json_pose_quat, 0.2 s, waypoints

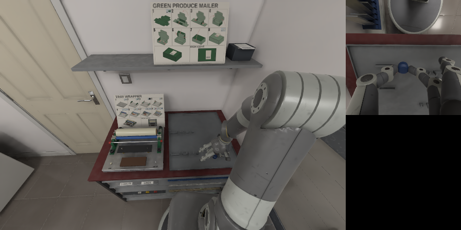R 418 -81 87, 1 2 -100, -11 99 2, 23, tips 0 -25 175, 30 98 176, 0 21 177, -30 99 175. Base. Camera 22 164 816, 72 7 -69, 10 -99 0
{"arm": {"position": [0.418, -0.081, 0.087], "rotation": [0.004, -0.053, 0.999, 0.012], "gripper": 0.023, "thumb": [0.000, -0.025, 0.175], "index": [0.030, 0.098, 0.176], "middle": [0.000, 0.021, 0.177], "ring": [-0.030, 0.099, 0.175]}, "base": [0.000, 0.000, 0.000]}

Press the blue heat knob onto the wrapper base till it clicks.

{"arm": {"position": [0.410, -0.034, 0.098], "rotation": [-0.002, -0.103, 0.995, 0.014], "gripper": 0.008, "thumb": [0.000, -0.003, 0.167], "index": [0.030, 0.099, 0.175], "middle": [0.000, -0.013, 0.162], "ring": [-0.030, 0.098, 0.175]}}
